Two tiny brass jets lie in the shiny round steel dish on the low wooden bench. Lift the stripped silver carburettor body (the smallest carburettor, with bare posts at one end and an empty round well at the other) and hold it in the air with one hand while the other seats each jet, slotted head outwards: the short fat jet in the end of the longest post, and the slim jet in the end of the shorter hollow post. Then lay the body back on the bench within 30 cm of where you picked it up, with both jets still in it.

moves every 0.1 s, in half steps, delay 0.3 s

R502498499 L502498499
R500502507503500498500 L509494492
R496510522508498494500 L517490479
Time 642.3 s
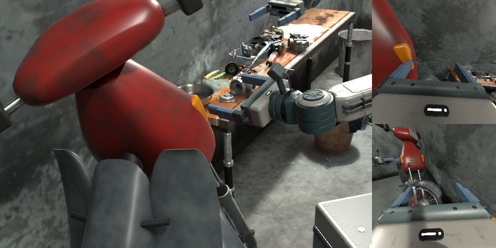C526 R556615654425518437436503577110e661543703 L516614513428507569566474571110e640589495

R493522543514496488500 L531486464
R487532562520494484500 L540482453
R484542579524492479500 L546480447
R481550593529490475500 L546478444
R480554601532490473500 L545480445
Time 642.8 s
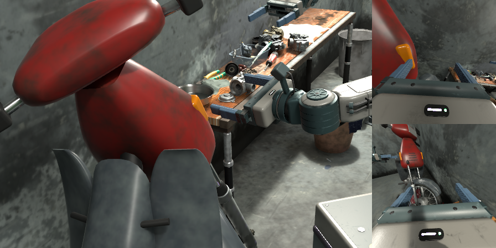C526 R555616656425521437436503577110e659541705 L517614511428507569566474571110e643589493

R479554604532490473500 L543480449
R479554604532490473500 L539482454
R481552603532490473500 L533486463
R482550597531492474500 L522488475
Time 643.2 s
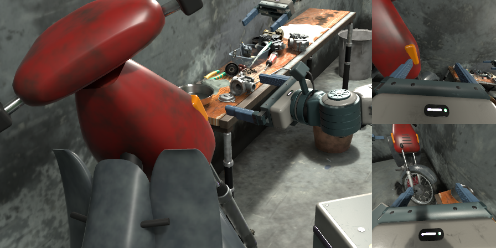C526 R552624670432538437432500573110e651537709 L524611502428508569566474571110e650590486

R485544588527492476500 L513494487
R488536574524494481500
R491530562520496484500
R495520542515496490500
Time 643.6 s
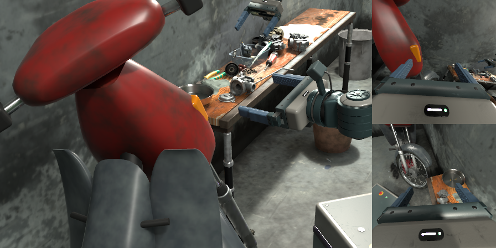C526 R548634689445561443427498568110e643538709 L530608495428508569566474571110e656589480

R499508523508498494500
hold
R502496499502500499500
hold
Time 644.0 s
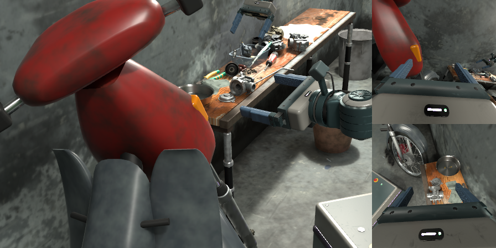C526 R546640700453572449425497566110e638542707 L531608494428507569566474571110e656589480

hold
hold
hold
hold
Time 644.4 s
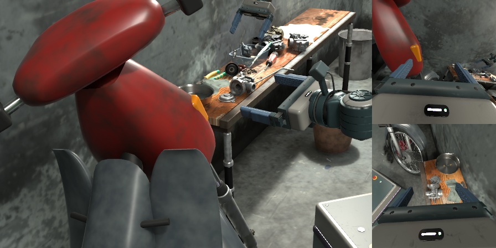C526 R546641701455574450424497565110e637542707 L531608494428507569566474571110e656589480

L503496498
R503494498
L505496497
hold
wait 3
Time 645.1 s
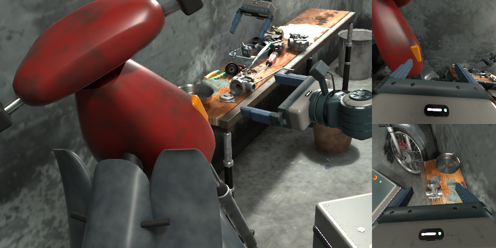C526 R546641701455574450424497565110e637542708 L531608494428507569566474571110e656589480

R500500500 L502502499
R502510499e500514500 L502512499e498514501
R502526499e500530500 L502526499e498530501
R502544499e500548500 L502544499e498546501
R502558499e498564494 L502558499e497554502
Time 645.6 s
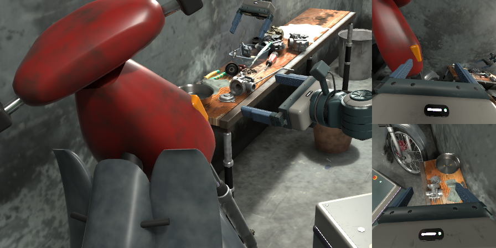C526 R546641701455574450424497565110e637542708 L531608494428507569566474571110e657589479

R502564499e499570491 L502564499e497556502
R502560499e498564494 L502560499e497556502
R502552499e499556498 L502554499e498554501
R502546499e500552500 L502550499e500554500
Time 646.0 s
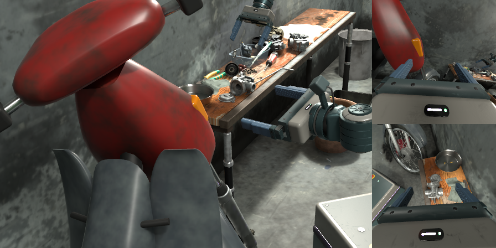C526 R546649701455574450424497565110e637549707 L531616494428507569566474571110e656595480

R502548499e500552500 L502550499e498552501
R502550499e500554500 L502550499e498552501
R502550499e500554500 L502550499e500552500
R502550499e500554500 L502550499e500554500
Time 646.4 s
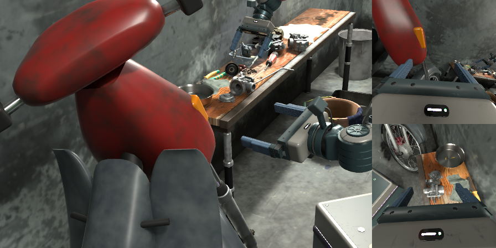C526 R546658701455574450424497565110e637559706 L531626494428507569566474571110e656604480

R502542499e501546504 L502544499e502554499
R502530499e501532509 L502532499e503548498
hold
hold
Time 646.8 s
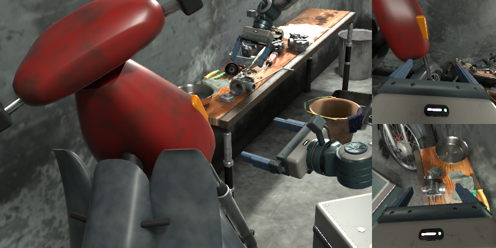C526 R546668701455574450424497565110e637568706 L531635494428507569566474571110e656613480

hold
hold
hold
hold
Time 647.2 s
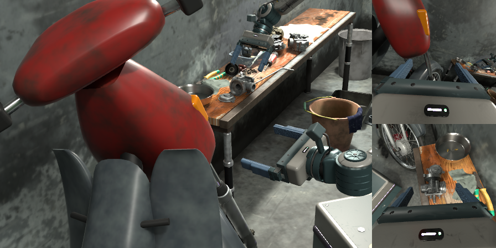C526 R546670701455574450424497565110e637571708 L531637494428507569566474571110e657619479

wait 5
R498510494
R495526486
R490546478
R485558471
R481558469
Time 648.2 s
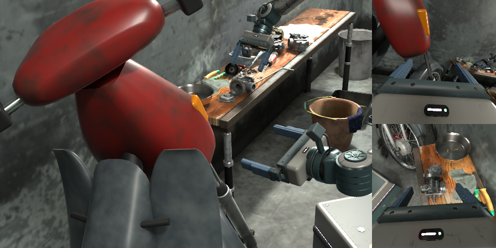C526 R546671701455574451424497565110e637572707 L531638494428507569566474571110e657619480

R478552469
R480540475
R484528480
R489516488
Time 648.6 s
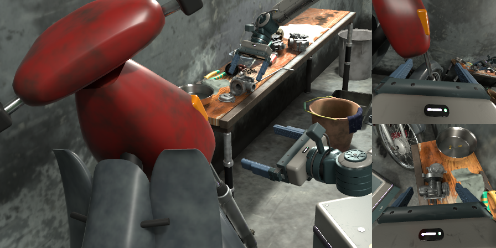C526 R544678698455574450424497565110e635583700 L531638494428507569566474571110e657619480

hold
hold
hold
hold
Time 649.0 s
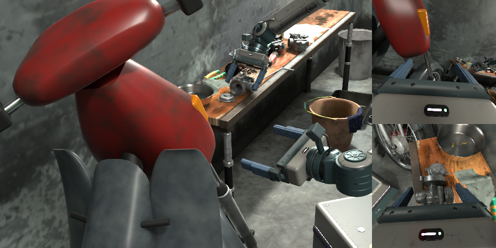C526 R540686693455574450424497565110e631589694 L531638494428507569566474571110e657619480

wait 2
R502496499500502500460
R502496499500502500460
R502498499500500500460
R502498499501500502460
R502498499501500502460
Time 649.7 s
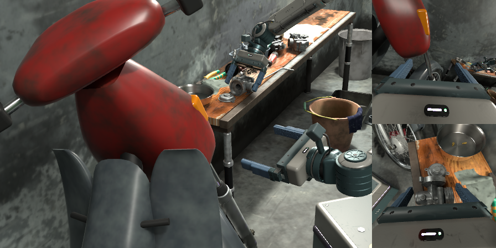C526 R540686693455574451424497565110e631590694 L531638494428507569566474571110e657619480

R502498499500500500490
R502498499500500500490
R502498499500500500490
hold
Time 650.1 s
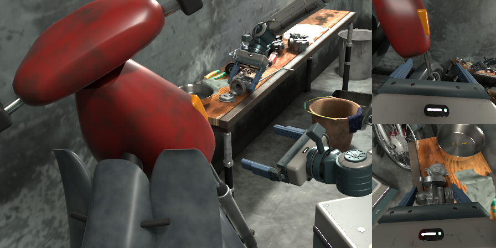C526 R540686693454574451425497566087e631589694 L531638494428507569566474571110e657619480

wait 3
R507476500 L508498504499502506500
R513452498 L515500507497502509500
R523418494500500500500 L522502514494504516500
R530398480497502495500 L527504518492504520500
